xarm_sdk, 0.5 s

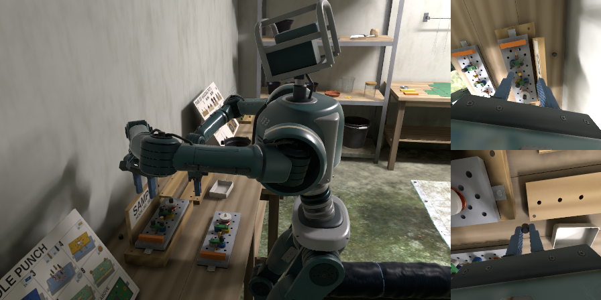R 392 -149 69, -1 -1 -100, 10 -100 1, 15. L 495 95 200, 0 0 -100, 92 -40 0, 48. Base. Camera 50 1036 781, 17 -90 -40, -98 -18 -2
right.set_servo_cartesian([391.5, -148.8, 68.9, 179.6, 0.5, 5.5])
right.set_gripper_position(116)
left.set_servo_cartesian([494.6, 95.4, 199.7, -179.8, 0.0, 66.3])
left.set_gripper_position(372)
base.move(0.0, 0.0, 0.0)

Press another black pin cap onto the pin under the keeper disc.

right.set_servo_cartesian([284.6, -59.0, 73.3, 179.4, 0.4, 8.7])
right.set_gripper_position(0)
left.set_servo_cartesian([588.6, 92.5, 198.2, -180.1, -0.1, 88.4])
